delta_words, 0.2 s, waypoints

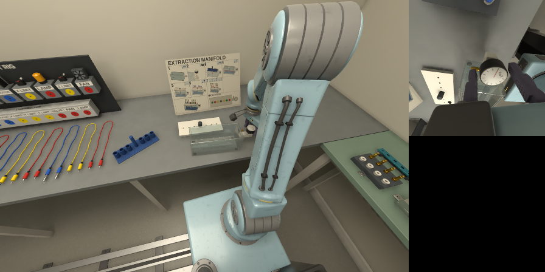R 205 503 459, 0 100 0, 54 0 -84, 52. Base. Head -15 52. Camera 608, 0 79 62, 100 0 0

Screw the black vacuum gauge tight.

R left 8 near 8 ccw 27 B500500500
